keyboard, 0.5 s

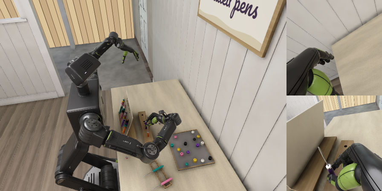R -21 948 896, -77 62 -14, -19 -1 98, 1, tips 15 34 124, 16 56 125, 7 45 63, -10 43 56, -22 42 50. L -132 688 1325, 0 100 0, -96 0 -30, 96, tips 15 12 123, 21 -106 124, 4 -106 125, -13 -107 122, -28 -104 102. Base. Camera 1035, -3 62 79, 100 5 0

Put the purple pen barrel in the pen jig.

R> f24 i1 l1 x1 thumb 3 20 -12 index 5 -19 -14 middle 0 0 1 ring 0 1 0
